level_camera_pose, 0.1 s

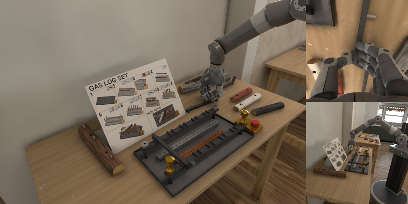R 278 610 976, -4 100 5, -59 -7 81, 9, tips 0 -14 173, 30 5 172, 0 18 178, -30 17 177. Base. Camera 644, -3 54 84, 100 6 0
R570652494496600505441493581009t500500500i500500500m500500500r500500500 B500500500

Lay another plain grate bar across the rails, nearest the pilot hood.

R570652494496600505441494580022t500491502i500515506m500504500r500504501
